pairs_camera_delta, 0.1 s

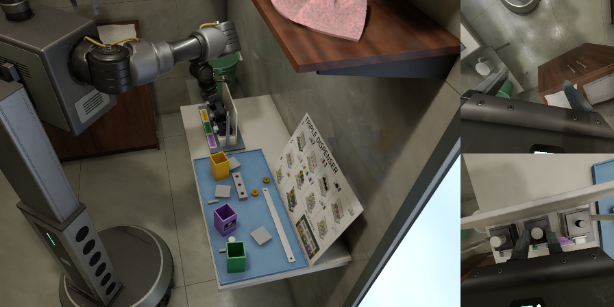R -44 -194 1558, 32 60 73, 23 70 -67, 31. L -599 -600 1514, -1 69 72, -88 -34 32, 110. Camera 1941, 1 -69 -72

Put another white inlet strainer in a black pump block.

R: position x=+0 y=+0 z=+0 grip=+5 | L: position x=+0 y=+0 z=+0
